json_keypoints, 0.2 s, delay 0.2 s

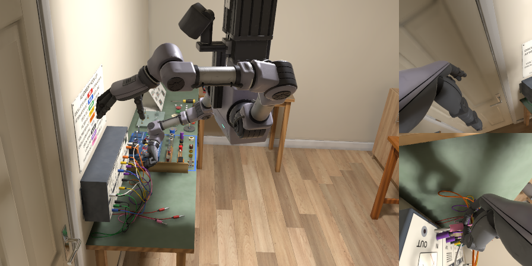R 389 -414 931, 78 62 -7, -38 38 -85, 0, tips 13 37 108, 21 51 110, 5 45 63, -12 43 56, -28 40 51. L 503 367 1620, 13 -18 -98, -98 15 -16, 96, tips 15 12 123, 26 -105 124, 5 -106 125, -16 -106 122, -40 -102 103. Base. Camera 550 1412 2103, -23 -85 -47, -97 24 4
{"right": {"points": [295.0, -488.5, 940.2, 392.6, -418.0, 940.0, 385.1, -410.5, 923.0], "thumb": [12.9, 37.2, 108.3], "index": [21.2, 51.0, 110.0], "middle": [5.0, 44.8, 62.9], "ring": [-11.8, 43.1, 55.7], "little": [-27.7, 40.1, 50.9]}, "left": {"points": [486.8, 388.2, 1737.5, 446.0, 375.7, 1611.2, 559.2, 358.2, 1629.7], "thumb": [15.0, 12.0, 123.1], "index": [25.9, -105.4, 124.4], "middle": [5.0, -106.2, 125.3], "ring": [-16.1, -106.4, 121.7], "little": [-39.7, -102.0, 103.2]}, "base": [0.0, 0.0, 0.000]}

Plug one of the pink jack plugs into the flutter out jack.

{"right": {"points": [307.4, -488.0, 939.9, 407.9, -421.7, 939.9, 400.2, -413.2, 922.9], "thumb": [15.9, 43.7, 105.2], "index": [20.2, 44.7, 105.9], "middle": [5.0, 44.3, 63.3], "ring": [-11.6, 42.4, 56.1], "little": [-27.3, 39.4, 51.4]}, "left": {"points": [486.9, 388.3, 1737.6, 446.2, 375.8, 1611.4, 559.4, 358.3, 1629.8]}, "base": [0.1, 0.1, 0.000]}
